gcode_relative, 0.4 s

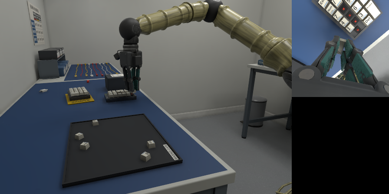R 735 -302 933, 0 1 -100, -73 -68 -1, 15. Camera 652 521 1129, 3 -96 -28, -100 -3 -1

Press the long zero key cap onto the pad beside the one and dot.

G91 G1 X5.6 Y-46.7 Z-9.8 A-0.4 B0.3 C-20.5 S0.0
